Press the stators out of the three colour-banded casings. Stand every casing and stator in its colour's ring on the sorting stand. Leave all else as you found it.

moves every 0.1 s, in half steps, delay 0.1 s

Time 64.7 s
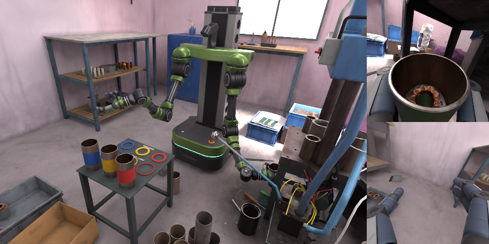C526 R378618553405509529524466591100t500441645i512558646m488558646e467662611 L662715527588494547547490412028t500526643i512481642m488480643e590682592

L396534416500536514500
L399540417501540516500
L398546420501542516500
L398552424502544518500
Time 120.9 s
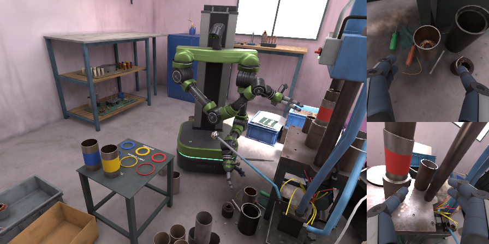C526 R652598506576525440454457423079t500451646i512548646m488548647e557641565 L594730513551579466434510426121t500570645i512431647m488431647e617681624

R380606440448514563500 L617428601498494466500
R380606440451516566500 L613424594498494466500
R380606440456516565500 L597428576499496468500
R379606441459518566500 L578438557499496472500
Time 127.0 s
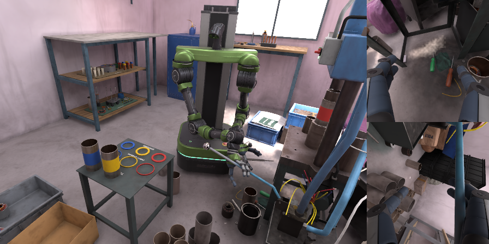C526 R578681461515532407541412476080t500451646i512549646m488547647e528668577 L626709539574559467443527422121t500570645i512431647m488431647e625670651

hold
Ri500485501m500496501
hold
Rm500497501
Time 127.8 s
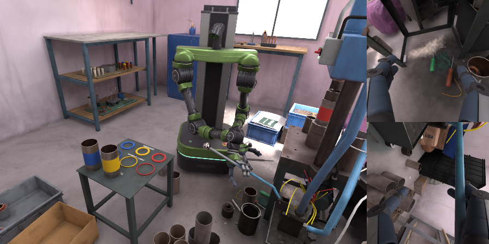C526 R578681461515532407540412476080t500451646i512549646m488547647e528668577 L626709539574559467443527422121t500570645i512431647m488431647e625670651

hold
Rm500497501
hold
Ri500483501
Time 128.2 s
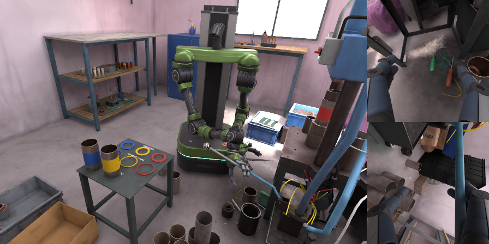C526 R578681460516532407540412477080t500451646i512549646m488547646e528668577 L626709539574559467443527422121t500570645i512431647m488431647e625670651

hold
hold
hold
Ri500482501
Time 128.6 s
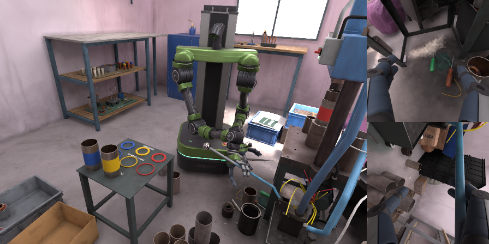C526 R578681461516532407540412477081t500451646i512549646m488548647e528668577 L626709539574559467443527422121t500570645i512431647m488431647e625670651

hold
Ri500482500
hold
Ri500481500
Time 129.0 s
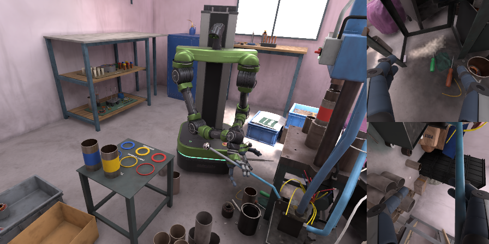C526 R578681461516532407540412477081t500451646i512549646m488548647e528668577 L626709539574559467443527422121t500570645i512431647m488431647e625670651

hold
hold
hold
hold
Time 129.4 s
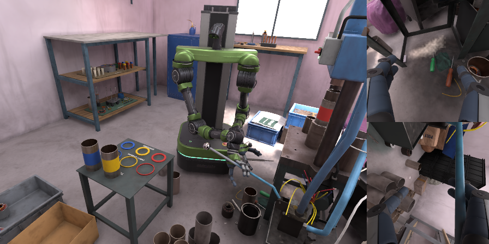C526 R578681460516532407540412477080t500451646i512548646m488548647e528668577 L626709539574559467443527422121t500570645i512431647m488431647e625670651

hold
hold
Rm500495501
hold
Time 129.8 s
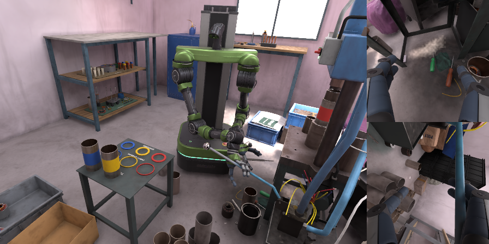C526 R578681460516532406540412477080t500451646i512548646m488548647e528668577 L626709539574559467443527422121t500570645i512431647m488431647e625670651

hold
hold
Rm500495500
hold
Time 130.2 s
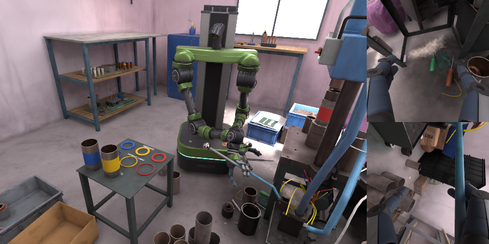C526 R578681460516532406540412477080t500451646i512548646m488548647e528668577 L626709539574559467443527422121t500570645i512431647m488431647e625670651

hold
hold
Rm500497501
Rm500498501
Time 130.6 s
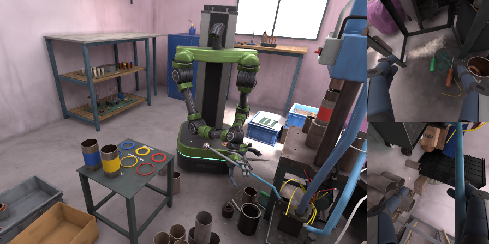C526 R578681460516532406540412477079t500451646i512548646m488547646e528668577 L626709539574559467443527422121t500570645i512431647m488431647e625670651

Ri500482501
hold
hold
hold
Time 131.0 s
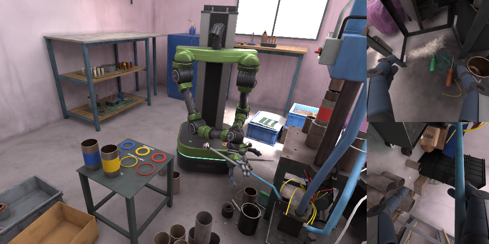C526 R578681460516532406540412477080t500451646i512548646m488548647e528668577 L626709539574559467443527422121t500570645i512431647m488431647e625670651

hold
Ri500481501
hold
hold
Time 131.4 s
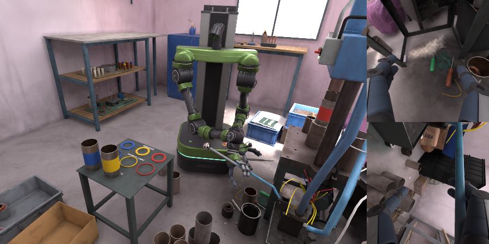C526 R578681460516532406540412477080t500451646i512549646m488548647e528668577 L626709539574559467443527422121t500570645i512431647m488431647e625670651

Ri500481500
Rm500497500
hold
Ri500481500
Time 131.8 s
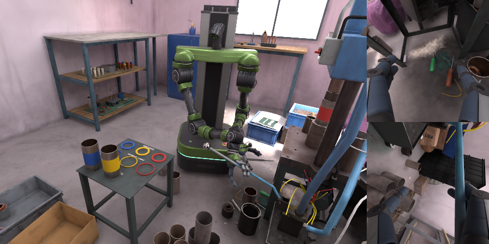C526 R578681460516532406540411477080t500451646i512548646m488548647e528668577 L626709539574559467443527422121t500570645i512431647m488431647e625670651

hold
hold
hold
Rm500498501
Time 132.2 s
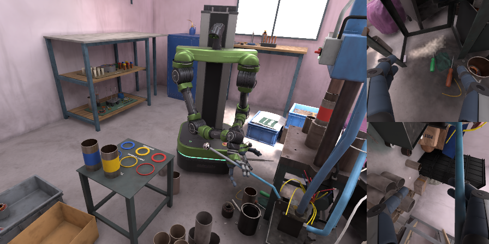C526 R578681460516532406540411477080t500451646i512548646m488547646e528668577 L626709539574559467443527422121t500570645i512431647m488431647e625670651

hold
hold
hold
hold
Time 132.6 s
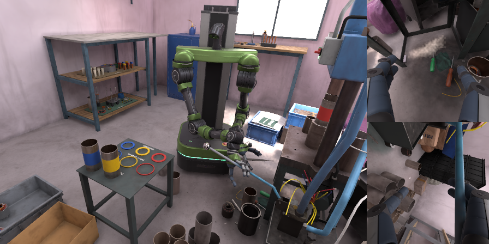C526 R578681460516532406540411477080t500451646i512548646m488549647e528668577 L626709539574559467443527422121t500570645i512431647m488431647e625670651

hold
hold
hold
hold
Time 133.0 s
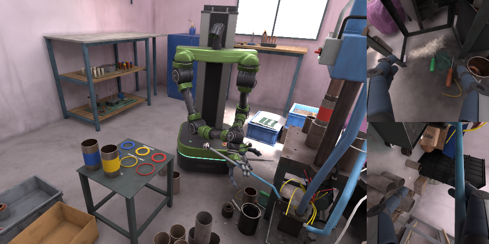C526 R578681460516532406540411477080t500451646i512548646m488549647e528668577 L626709539574559467443527422121t500570645i512431647m488431647e625670651

Rm500496501
hold
Rm500496500
hold
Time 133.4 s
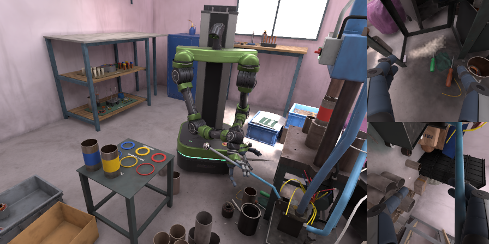C526 R578681460516532406540411477080t500451646i512548646m488549647e528668577 L626709539574559467443527422121t500570645i512431647m488431647e625670651

Rm500496500
hold
hold
hold
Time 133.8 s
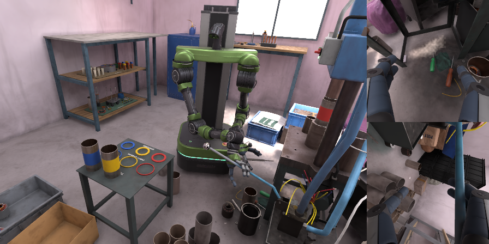C526 R578681460516532406540411477080t500451646i512548646m488547646e528668577 L626709539574559467443527422121t500570645i512431647m488431647e625670651

hold
hold
hold
Rm500497501
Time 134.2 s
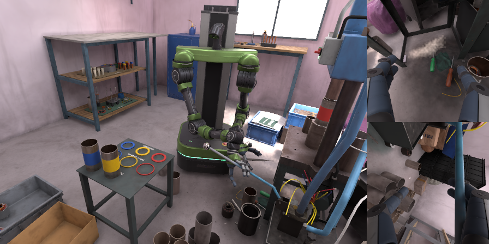C526 R578681460516532406540411477080t500451646i512548646m488547646e528668577 L626709539574559467443527422121t500570645i512431647m488431647e625670651

hold
hold
Rm500497501
hold
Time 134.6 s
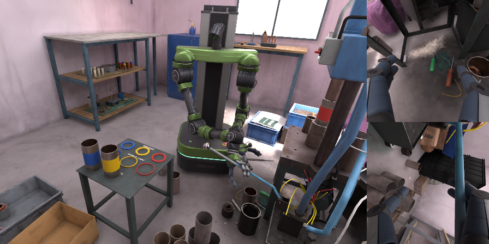C526 R578681460516532406540411477080t500451646i512548646m488548647e528668577 L626709539574559467443527422121t500570645i512431647m488431647e625670651

hold
hold
hold
hold
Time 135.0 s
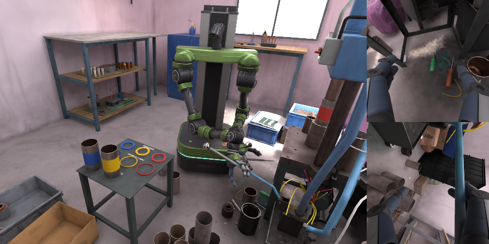C526 R578681460516532406540411477080t500451646i512548646m488549647e528668577 L626709539574559467443527422121t500570645i512431647m488431647e625670651

Ri500482501m500496500
hold
hold
hold
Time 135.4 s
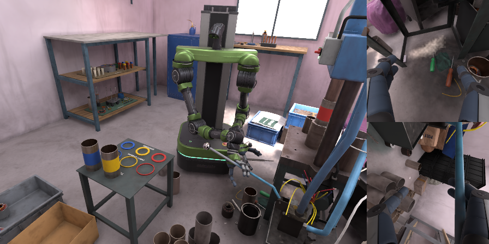C526 R578681460516532406540411477080t500451646i512549646m488548647e528668577 L626709539574559467443527422121t500570645i512431647m488431647e625670651

hold
Ri500481500
hold
hold
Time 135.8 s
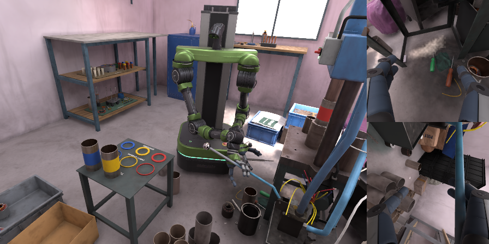C526 R578681460516532406540411477080t500451646i512549647m488548646e528668577 L626709539574559467443527422121t500570645i512431647m488431647e625670651

hold
hold
hold
Rm500497501
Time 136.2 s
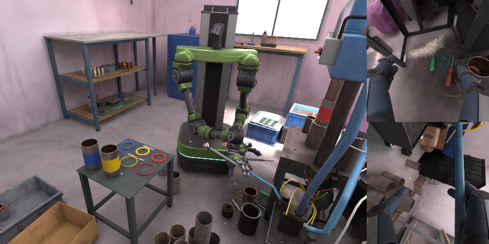C526 R578681460516532406540411477080t500451646i512548646m488548646e528668577 L626709539574559467443527422121t500570645i512431647m488431647e625670651

hold
hold
hold
hold
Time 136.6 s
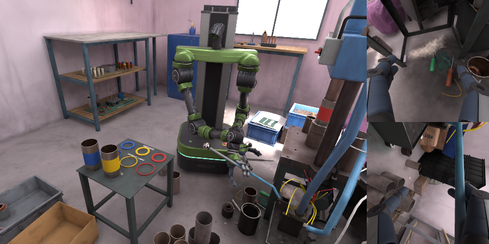C526 R578681460516532406540411477080t500451646i512548646m488548647e528668577 L626709539574559467443527422121t500570645i512431647m488431647e625670651

hold
hold
hold
hold
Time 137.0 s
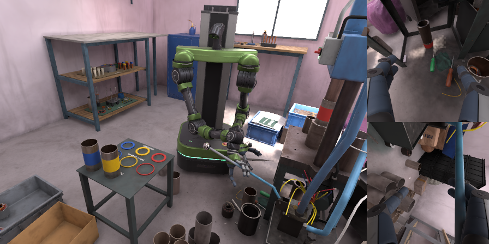C526 R578681460516532406540411477080t500451646i512548646m488548647e528668577 L626709539574559467443527422121t500570645i512431647m488431647e625670651

hold
hold
hold
R502494496m500496500
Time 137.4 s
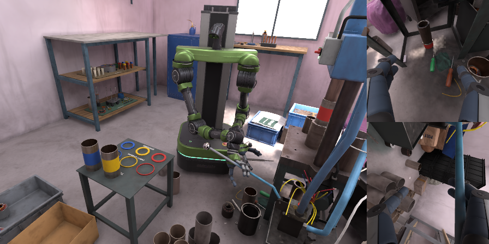C526 R578681460516532406540411477080t500451646i512548646m488548647e528668577 L626709539574559467443527422121t500570645i512431647m488431647e625670651

R513466490
R524440482
R534428479
R539424476i500488500
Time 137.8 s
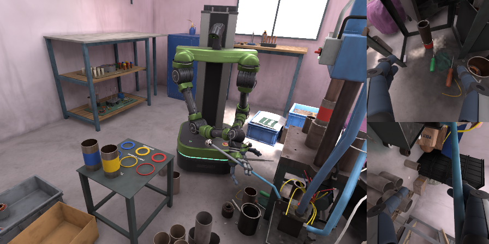C526 R580676459516532407541412476076t500451646i512542647m488547646e530666574 L626709539574559467443528422121t500570645i512431647m488431647e625670651

R541422475i500494500
R532440480i500501500m500499501
R520462490i500512500m500502500
Ri500514500m500503500
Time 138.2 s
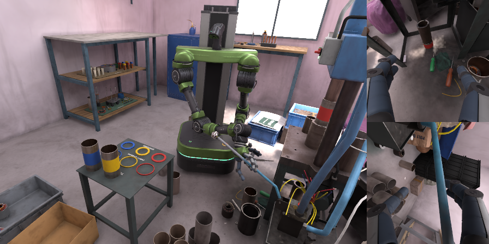C526 R585666456516532407541412476070t500451646i512532647m488545647e536660568 L626709539574559467443528422121t500570645i512431647m488431647e625670651

Ri500513500
hold
hold
R513476494 L523508483499486498500t500491500i500508500m500508500
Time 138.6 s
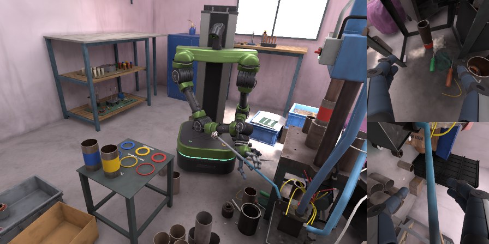C526 R587663455516532407541412476079t500451646i512546647m488547647e536658568 L626709539574559467443528422121t500570645i512431647m488431647e625670651

R526452486 L546518464498472497500t500488500i500511500m500511500
R538432478 L578530440501456497500t500488500i500511500m500511500
R545426477 L600540426501448497500t500488500i500510500m500511500
R548428475 L617546420498448501500t500495500i500509500m500509500
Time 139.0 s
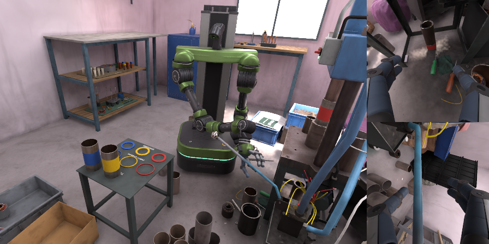C526 R589659453516532407541412477079t500451646i512548647m488547647e539655565 L630711536577559474450528418104t500561646i512439647m488439647e619674646

R551430473 L624548420496454505500t500495500i500504500m500504500
R550434474 L630550426491464508500i500504500m500504500
R545442477 L634554431485474510500t500495500m500502500
R532458483t500506501 L637556440476484508500t500486500i500510500m500510500
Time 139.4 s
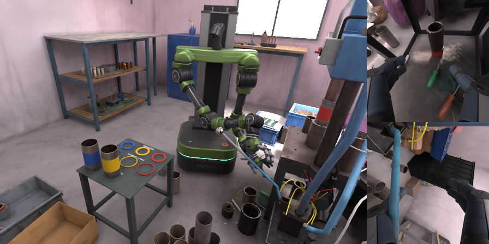C526 R597648449516533407541412476084t500446645i512548647m488547647e546645560 L650720522580560497476526406087t500553645i512448647m488448647e608681626

R521470489t500509502 L635558448468490506500t500496500i500502500m500502500
Rt500511502 L620550465464496503500t500503500m500499500
Rt500513502 L598540479463498502500
Rt500515502 L563524491472500501500t500505500
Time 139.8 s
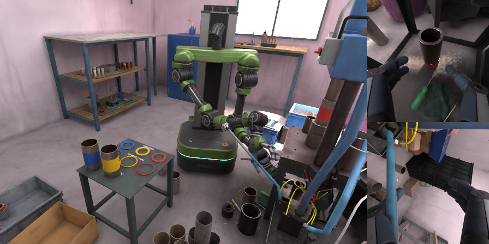C526 R600644447516533407542412476088t500443644i512548647m488547647e548642558 L671729512578563494483512402076t500546646i512452647m488453647e606682615

Rt500517502 L534510498483500499500i500499500
Rt500517502
Rt500517502 L503500501
Rt500517502
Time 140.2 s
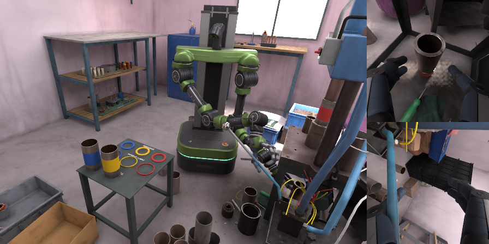C526 R600644447516533407542413477084t500446645i512548647m488547647e548642558 L679732511578562487484500401083t500551646i512451647m488450647e606682614

Rt500517502
hold
Rt500516501 L500500500
L512508500
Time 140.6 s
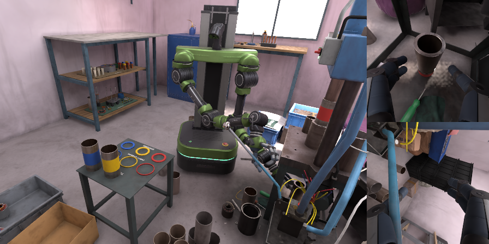C526 R600644447516533407542413476080t500450645i512548647m488547647e548642558 L680732511578562487484500401083t500551646i512451647m488450647e606682614

L526518496
L537526496
L541530493
Rt500513501 L542532495
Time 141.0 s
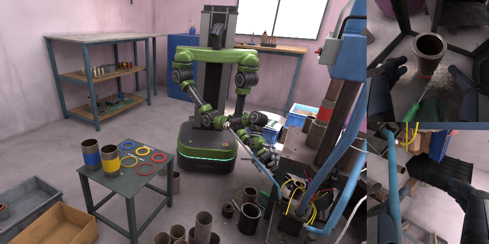C526 R600645447516533407542413476079t500452645i512548647m488547647e548642558 L683735510578562487484500401083t500551646i512451647m488450647e607683612

L541530493
L536526497
L528520496
Rt500512501 L518512498
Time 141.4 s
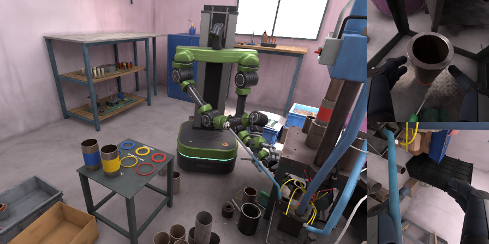C526 R600645447516533407542413477078t500452645i512548647m488547647e548642558 L688739510578562487484500401083t500551646i512451647m488450647e609683607

L509506499
hold
Lt500497500i500502500m500502500
Lt500495500i500504500m500504500
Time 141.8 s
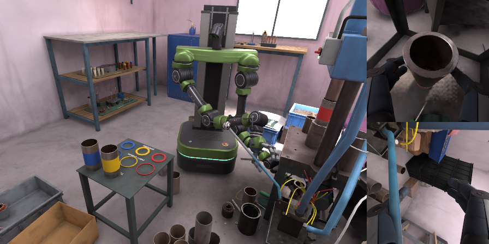C526 R600645447516533407542413477079t500452645i512548647m488547647e548642558 L691742509578562487484500401083t500551646i512451647m488450647e610683606

hold
Rt500511502 Lt500495500i500504500m500504500
Lt500495500i500504500m500504500
Lt500495500i500504500m500504500
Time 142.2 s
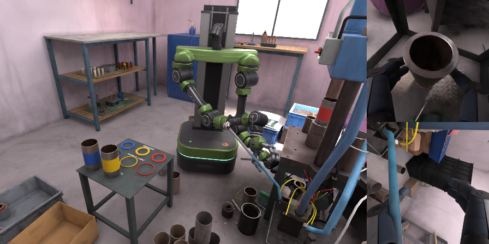C526 R600645447516533407542413477079t500451646i512548647m488547647e548642558 L691742509578562487484500401075t500546646i512454647m488454647e610683606

Rt500512501 Lt500495500i500504500m500505500
Lt500500499i500505500m500505500
Lt500501500i500505500m500505500
Li500500499m500505500
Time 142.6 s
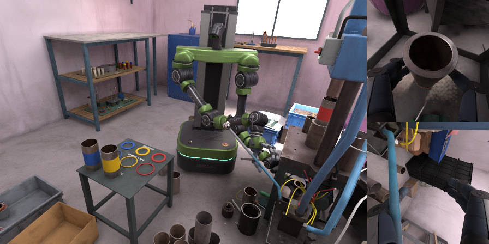C526 R600645447516533407542413477080t500451646i512548647m488547647e548642558 L691742509578562487484500401067t500542646i512458647m488458647e610683606

Lt500493500i500503500m500503500
Lt500478497i500514498m500514498
Lt500466491i500525495m500524495
Lt500463488i500529493m500529493
